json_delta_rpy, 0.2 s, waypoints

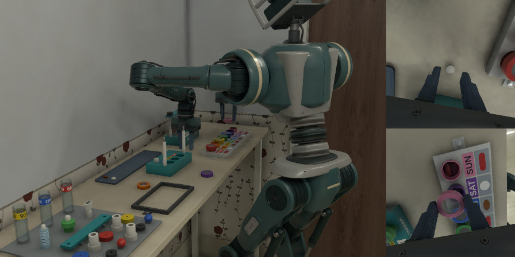R 496 -110 92, 0 0 -100, -84 -54 0, 43. L 404 186 36, 0 0 -100, -84 -53 0, 33. Base. Camera -983 1131 557, 79 -56 -26, -58 -81 -1

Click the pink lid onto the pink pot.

{"right": {"position": {"x": 7.1, "y": -21.0, "z": 2.0}, "grip": 0.30}, "left": {"position": {"x": 0.0, "y": 0.0, "z": -15.0}, "rotation": {"roll": 0.1, "pitch": 0.0, "yaw": -0.1}, "grip": 0.23}, "base": {"forward": 0.0, "left": 0.1, "turn_left": 0.0}}
